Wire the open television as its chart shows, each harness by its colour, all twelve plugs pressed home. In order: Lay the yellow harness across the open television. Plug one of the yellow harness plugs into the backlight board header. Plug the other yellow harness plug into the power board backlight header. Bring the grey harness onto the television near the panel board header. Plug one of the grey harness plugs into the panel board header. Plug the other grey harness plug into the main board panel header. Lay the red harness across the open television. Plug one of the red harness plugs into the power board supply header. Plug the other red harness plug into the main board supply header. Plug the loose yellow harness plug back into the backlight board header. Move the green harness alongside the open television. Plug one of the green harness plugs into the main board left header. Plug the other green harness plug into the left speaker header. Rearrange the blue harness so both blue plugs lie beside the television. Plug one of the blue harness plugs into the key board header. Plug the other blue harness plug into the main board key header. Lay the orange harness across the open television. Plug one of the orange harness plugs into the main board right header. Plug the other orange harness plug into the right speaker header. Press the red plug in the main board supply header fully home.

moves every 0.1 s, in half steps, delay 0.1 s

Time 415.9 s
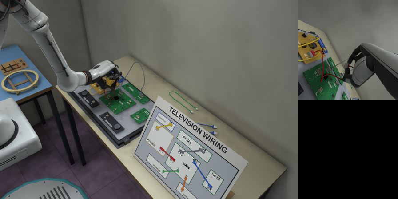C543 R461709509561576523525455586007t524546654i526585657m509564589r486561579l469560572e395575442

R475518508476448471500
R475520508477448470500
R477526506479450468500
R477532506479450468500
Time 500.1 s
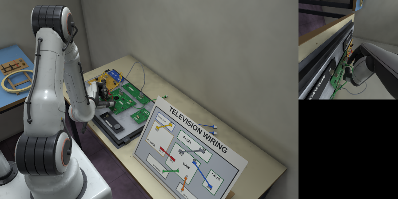C543 R452728498567550555437499578002t525550654i526584656m509562605r486557594l469556584e432589422

R497498497
Rt500504500i501495500
Rt500503500i501495500
Rt500503500i501495500
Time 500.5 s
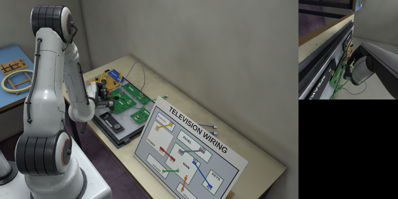C543 R452728498567550555437499578000t525554655i526579657m509562605r486557594l469556584e431589422

Rt500504500i500495500
Rt500504500i500495499
Rt500500499i501494498
Rt500505497i501495497m500500499r500500499
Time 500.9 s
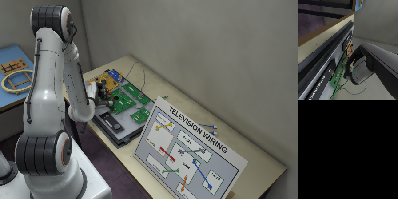C543 R451728498567550555437499578000t524555656i526576658m509562605r486557594l469556584e431589422

Rt501510494i502490494m500500496r500500496l501500497
Rt501512494i502490493m500499495l501501496
Ri502490495m500500495r500500496
Rt501512494i502489494m500500495r500500496l501501496
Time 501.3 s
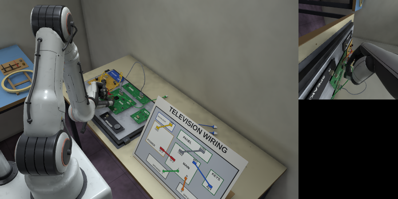C543 R452728498567550555437499578000t525557654i527573656m509562601r486557590l470557581e431589422

Rt502514493i502487492m500500496r500500496
Rt502517491i503484490m500500496r500501496l501501497
R502502496501500502500t502518490i503483489m500500496r500501496l500501497
R506506495503500503500t503519489i503481488m500500496r500501496l500501497
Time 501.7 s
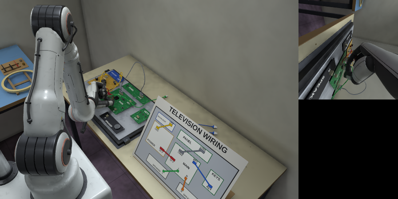C543 R451727499567550555437499578000t525558654i528573656m509562596r486557585l470558577e432589422

R507508496t503520488i504480487m500500496r500501496l500501497
R507510496501500502500m500501496l500501497
R506510495503500500500r499502498
R506512495m500502498
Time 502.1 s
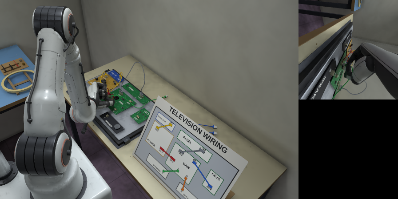C543 R452728499566550557437496577000t524558654i527573656m509563590r486558581l469559573e433591423

R506512495500502500500r499502499
Rr500502499
hold
R505506496500500500500
